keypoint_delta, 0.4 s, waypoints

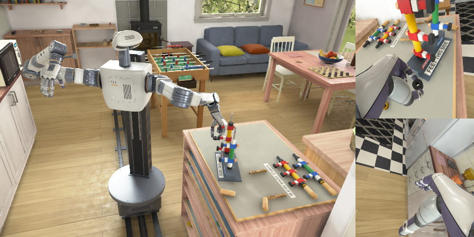R -632 577 1299, 0 100 0, -19 0 -98, 96, tips 15 -12 123, 21 106 124, 4 106 125, -13 107 122, -28 104 102. L 235 840 1277, -24 92 -30, -76 2 65, 12, tips 15 -27 124, 15 -64 125, 7 -44 68, -10 -41 61, -21 -40 55. Base. Camera 932, 1 49 87, 100 -2 0

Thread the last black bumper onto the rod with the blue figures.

R500500500 L566419485502496487485497503t500496499i500504499m500500500r500500501l500500500 B500500500
